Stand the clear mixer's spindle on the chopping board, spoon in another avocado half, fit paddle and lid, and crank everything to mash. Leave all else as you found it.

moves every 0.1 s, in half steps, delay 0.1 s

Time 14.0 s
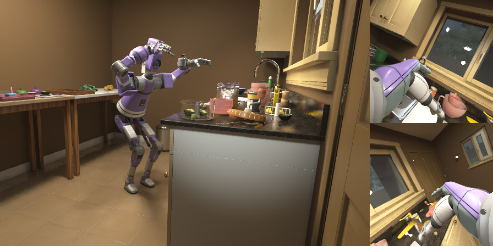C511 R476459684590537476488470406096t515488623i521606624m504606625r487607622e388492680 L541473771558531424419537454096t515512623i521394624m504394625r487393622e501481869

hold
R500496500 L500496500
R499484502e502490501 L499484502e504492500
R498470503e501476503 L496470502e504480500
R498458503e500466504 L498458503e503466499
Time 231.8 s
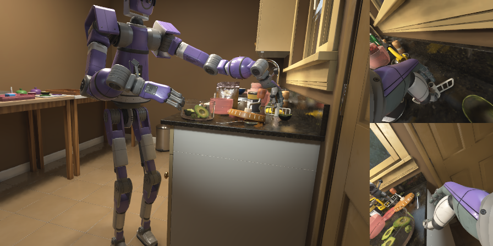C511 R492523480556547568577500437048t515515624i521579626m504578625r488579621e400516519 L622531563518597481428500431028t515474624i524431625m506431625r490460566e541482608

Lt500496500i500506500m500505500
Lt500495500i500506500m500506500
Li500506500m500505500
Lt500499500i500506500m500501500
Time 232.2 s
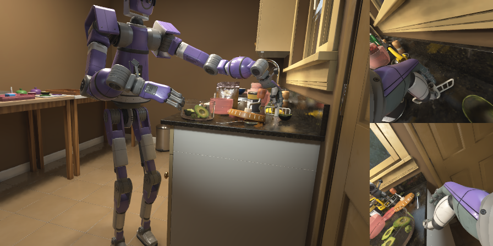C511 R492523480556547568577500437048t515515624i521579626m504578625r488579621e400516519 L622531563518597481428500431018t515470624i524437626m506437625r490460566e541482608

Lt500501500i500506500
Lt500497499i500502499m500503499
Lt500492498i499502498m500505498r500500499
Lt501488497i499502498m500505498r500500497
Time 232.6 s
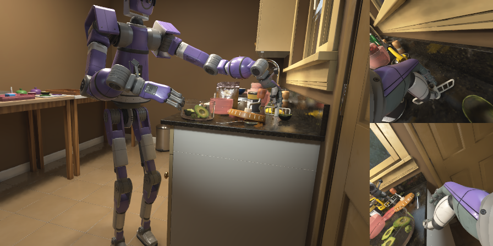C511 R492523480556547568577500437048t515515624i521579626m504578625r488579621e400516519 L622531563518597481428500431015t515470625i524443626m506439626r490460566e541482608

Lt501489497i499503499
Lt501491498r500500497
Li499504499m499506498r500500497
hold
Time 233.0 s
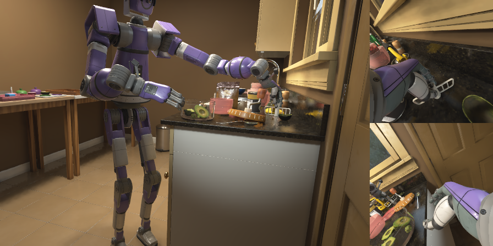C511 R492523480556547568577500437048t515515624i521579626m504578625r488579621e400516519 L622531563518597481428500431013t515468624i524442625m507439626r490460563e541482608

Lt500491498r500500497
Lr500499497
L500500500m500506497
L500490500t500490497m500507497r500499498
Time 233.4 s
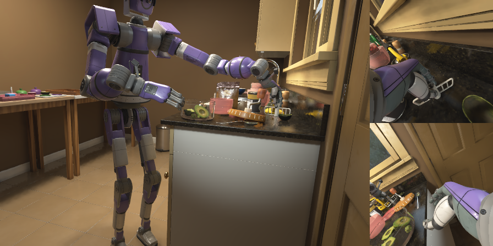C511 R492523480556547568577500437048t515515624i521579626m504578625r488579621e400516519 L622531563518597481428500431012t515468625i524442625m506439626r490459559e541482608

L500478500i499505499r500499498
L499462497
L497454494r500499499
L498452492i499504498r500499499e511478502
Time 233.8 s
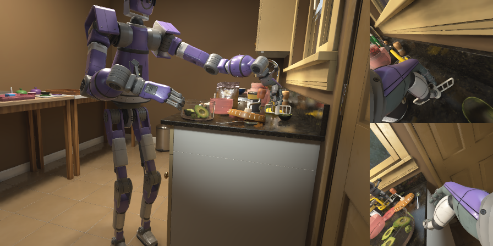C511 R492523480556547568577500437048t515515624i521579626m504578625r488579621e400516519 L622528563518597481428500431012t515468624i524442626m506439626r490458557e541481609

L498458492
L499476497t501489497m500507497
hold
L500500500
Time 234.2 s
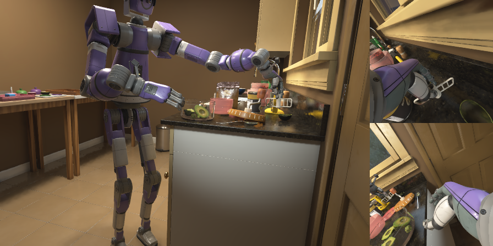C511 R492523480556547568577500437048t515515624i521579626m504578625r488579621e400516519 L621519561518597481428500431012t515468624i524443625m506439626r490457556e543477609

Lm500508497
L498498499
L493484496
L486468492
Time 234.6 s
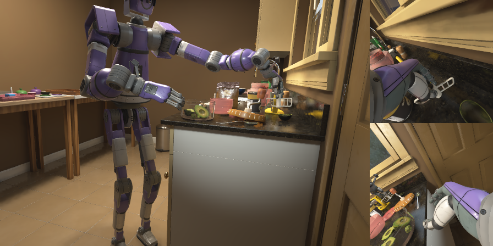C511 R492523480556547568577500437048t515515624i521579626m504578625r488579621e400516519 L621519561518597481428500431012t515468624i524443625m507439626r490457556e543477609

L480450486
L471442486500502500500
L458444489500508500500
L441454498499516502500
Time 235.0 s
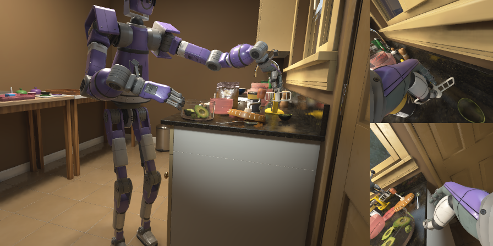C511 R492523480556547568577500437048t515515624i521579626m504578625r488579621e400516519 L617510559518597481427500431012t515468624i524443625m507439626r490457556e544475610

L421468509499526502500
L407482517502536501500e500508591
L403490520502540501500
L406492515501540503500
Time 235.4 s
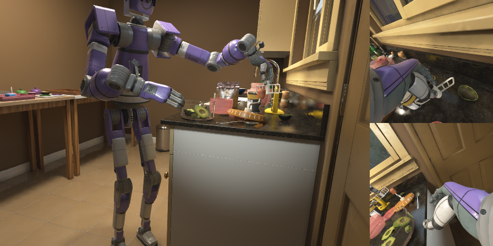C511 R492523480556547568577500437048t515515624i521579626m504578625r488579621e400516519 L602502560515596478417501444012t515468624i524443625m507439626r490457556e544477623

L413496507501540503500
L420498498501540503500
L429498491501540503500
L434498487501538503500
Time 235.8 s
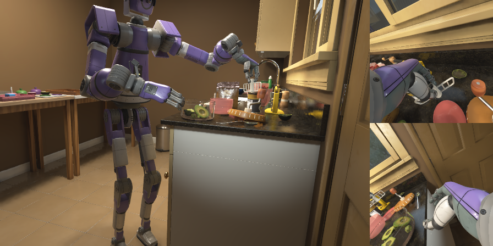C511 R492523481556547568577500437048t515515624i521579626m504578625r488579621e400516519 L585501562509597476406501467012t515468624i524443625m507439626r490457556e543476637

L438500483499540502500
L439500481499540502500
L440502479499540502500
L442500480500538500500i500503499m499509495e498490515
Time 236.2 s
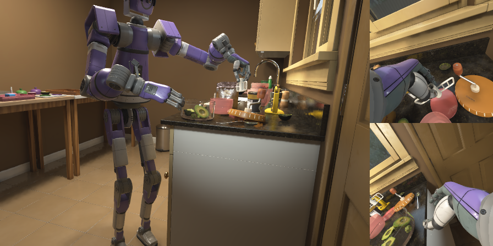C511 R492523480556547568577500437048t515515624i521579626m504578625r488579621e400516519 L570501558501597474400500498012t515468624i524443625m507439626r490457556e542475643

L441500477500538500500e500490512
L441498477499538502500
L441502475501540503500
L442502473502540501500
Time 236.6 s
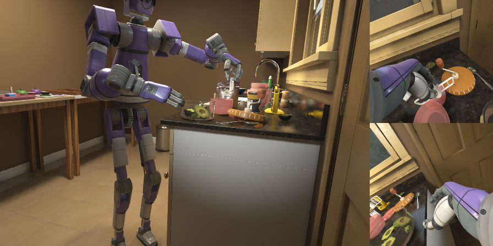C511 R492523481556547568577500437048t515515624i521579626m504578625r488579621e400516519 L557501553494597475403500525011t515468624i524443625m506440625r490457556e542474645

L440502467502538501500t500492498i499501500m500506498
L441502463502538501500
L441504459503538499500
L441504454504540500500m500506497
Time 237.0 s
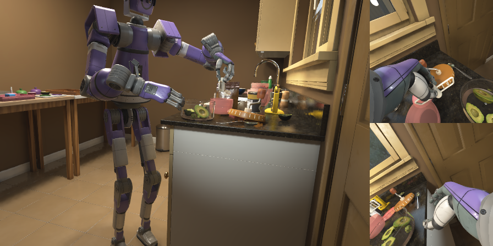C511 R492523480556547568577500437048t515515624i521579626m504578625r488579621e400516519 L545501547487597479414499551012t515468624i524442625m506440626r490457556e542476642

L444504453504538500500
L445506452504538500500
L443506451504538500500
L441504450504538500500
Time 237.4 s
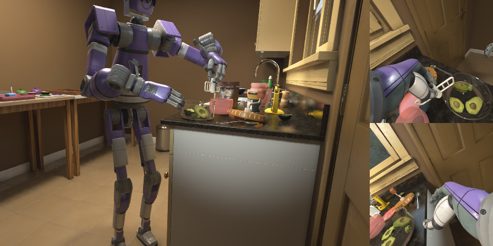C511 R492523480556547568577500437048t515515624i521579626m504578625r488579621e400516519 L532502538482598487431497573012t515468625i524442625m506440626r490457556e542481631

L440506451504538500500
L446510454504536500500
L457518463503528499500
L471524474503518499500
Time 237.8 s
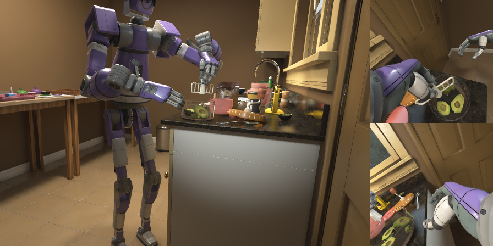C511 R492523480556547568577500437048t515515624i521579626m504578625r488579621e400516519 L520504528480598496453494588012t515468625i524442625m506440626r490457556e541484619

L485530486500510500500
L491534495
L498534499e497508510
L500530500
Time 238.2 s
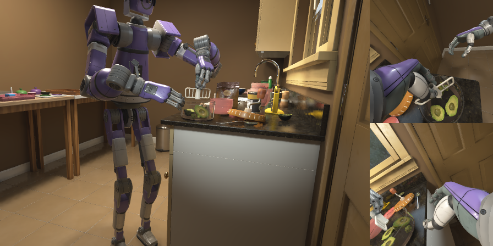C511 R492523480556547568577500437048t515515624i521579626m504578625r488579621e400516519 L516510524480598498462494592012t515468625i524442625m506440626r490457556e539487615

L500518500500500500500
hold
L500500500
hold
hold
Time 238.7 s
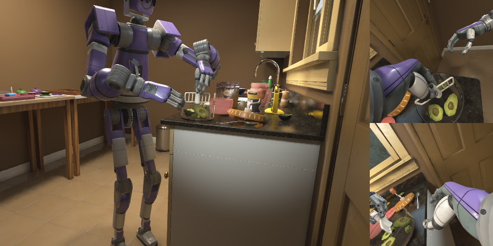C511 R492523480556547568577500437048t515515624i521579626m504578625r488579621e400516519 L516514524480598498462494592012t515468625i524442625m506440626r490457556e539488617

L502506501498502499500
L502512501498504496500
L502516501
L502516501499502497500t499492497
L503516499
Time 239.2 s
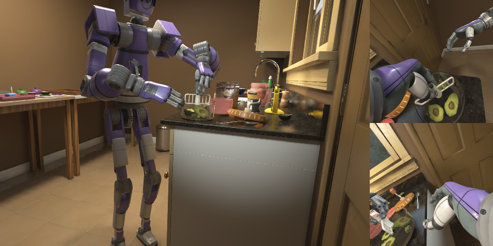C511 R492523480556547568577500437048t515515624i521579626m504578625r488579621e400516519 L516516524482598498464495593012t515468625i524442625m506440626r490457556e539488618

L500516500
L500516500
L500514500
L500514500
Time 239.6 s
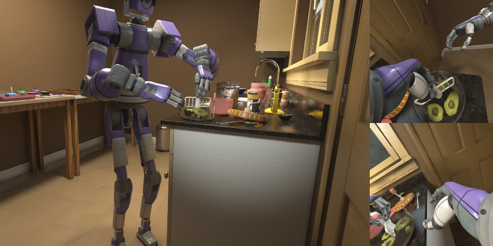C511 R492523480556547568577500437048t515515624i521579626m504578625r488579621e400516519 L517519524482598498464496593012t515468624i524442625m506440625r490457556e538490619

L500518500
L502522501t500490498i500503499m500507497
L501524503t500488497
L501522503i499504499
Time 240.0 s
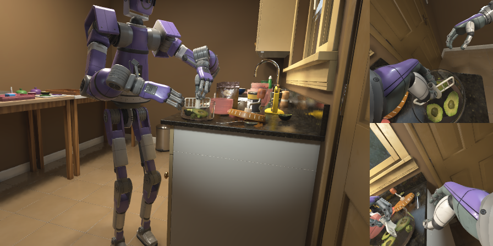C511 R492523481556547568577500437048t515515624i521579626m504578625r488579621e400516519 L517521524482598497464496593013t514469624i524442626m506440625r490457556e538490619

Lt502487497i498505499m500505499
hold
Li499505498
L501518503
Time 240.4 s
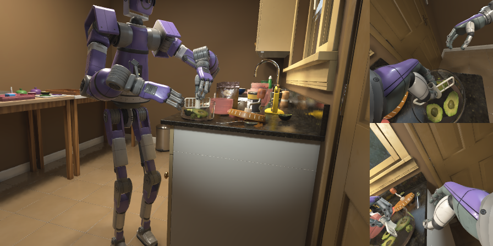C511 R491523481556547568577500437048t515515624i521579626m504578625r488579621e400516519 L516521524482598496464497593013t515469624i524442626m507441625r490457556e538490619

L501512503
L502506501
L500498500500500500500
L500494500
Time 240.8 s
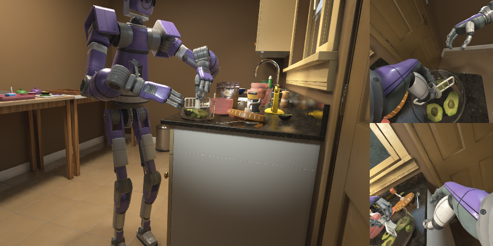C511 R492523481556547568577500437048t515515624i521579626m504578625r488579621e400516519 L517521524482598497464496593013t515469624i524442625m507441625r490457556e538490619

L501492498498498499500
L501492498496498500500t500492498m499505498
L501498498
L503506499
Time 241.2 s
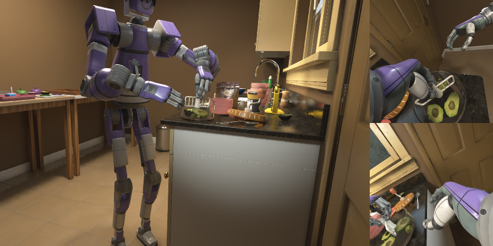C511 R492522480556547568577500437048t515515624i521579626m504578625r488579621e400516519 L517519524483598495464498593013t515468624i524441625m507440626r490457556e538490619

L500508500
L500508500
L500508500
L500510500
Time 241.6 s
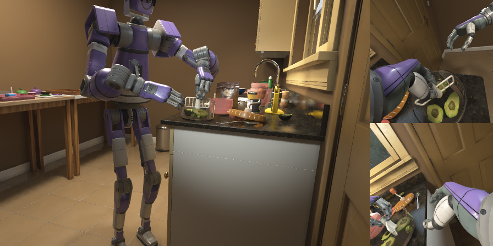C511 R492522480556547568577500437048t515515624i521579626m504578625r488579621e400516519 L517520524482598495464498593013t515469625i524441625m506441626r490457556e538491620

Lt501490497
Lt501489497i498506498m500505497
Lt501488497i498507498m500506497
hold
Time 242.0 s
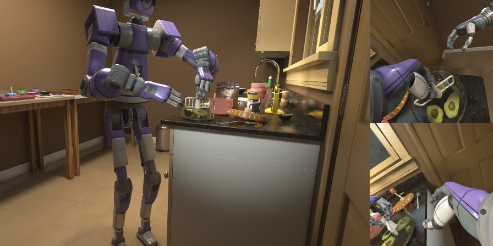C511 R492523481556547568577500437048t515515624i521579626m504578625r488579621e400516519 L517521524482598494464499593013t515469624i524441625m506441625r490457556e538491620

hold
L501502503
L501494503
L503490502
L503490502
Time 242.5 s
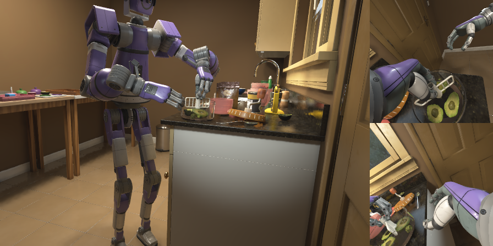C511 R492523480556547568577500437048t515515624i521579626m504578625r488579621e400516519 L517520524482598495464498593013t515469625i524441626m506441625r490457556e538491620

L501494503
hold
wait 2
L500502500
L499504502
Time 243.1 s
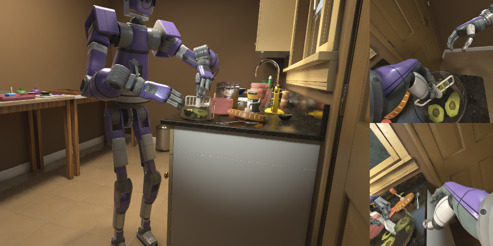C511 R492523480556547568577500437048t515515624i521579626m504578625r488579621e400516519 L517519524482598495463498593013t515469625i524441626m506441625r490457556e538490620

L499508502
L499508502
L500508500
L500508500
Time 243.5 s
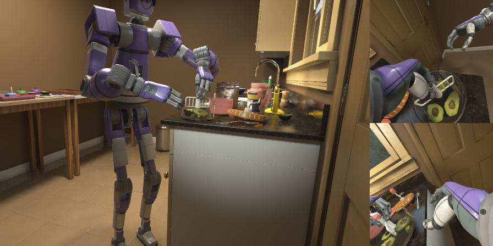C511 R492523480556547568577500437048t515515624i521579626m504578625r488579621e400516519 L517520525482598495463498593013t515469625i524441626m506441625r490457556e538490620

L500506500
hold
hold
L500504500503504499500
L501504498501510498500
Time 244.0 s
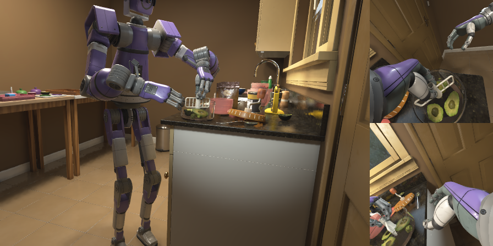C511 R492523481556547568577500437048t515515624i521579626m504578625r488579621e400516519 L517521525482598495464499593013t515469625i524442626m506441625r490457556e538491621

R500500500 L501504498500514500500t500488496m500505498
L500504500500516500500
L501500498500516500500
L501500498500514500500
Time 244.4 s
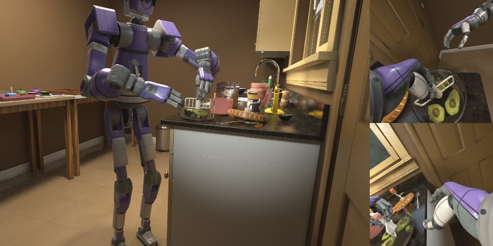C511 R492523481556547568577500437048t515515624i521579626m504578625r488579621e400516519 L517521524483598497472498596013t514469624i524442626m506441625r490457556e538490621

hold
hold
hold
L500502500500494500500
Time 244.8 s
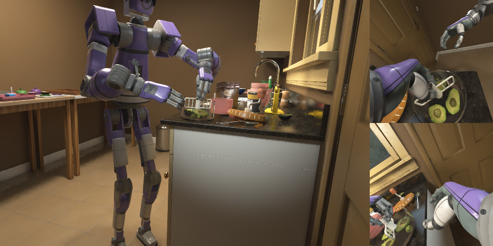C511 R492523481556547568577500437048t515515624i521579626m504578625r488579621e400516519 L517521524482598498478498598012t514469624i524442626m506441625r490457556e538489621

L500506500500488500500
L499506502500486500500
L499506502500486500500
L499506502500486500500
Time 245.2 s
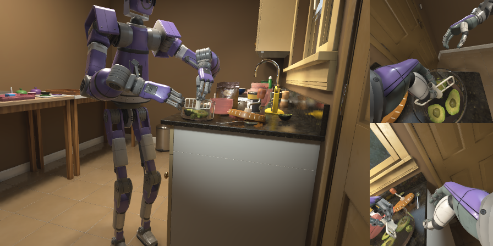C511 R492523481556547568577500437048t515515624i521579626m504578625r488579621e400516519 L517522524483598497472498596012t514468624i524442626m506441625r490457556e538490621

L500508500500486500500
L500508500500486500500
L500508500500486500500
hold
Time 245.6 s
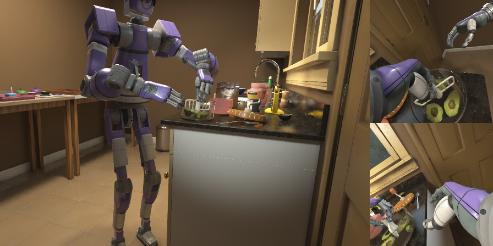C511 R492523481556547568577500437048t515515624i521579626m504578625r488579621e400516519 L517523524483598495462498592012t514468624i524442626m506441625r490457556e537492621

hold
hold
L500504500
L500506500500504500500
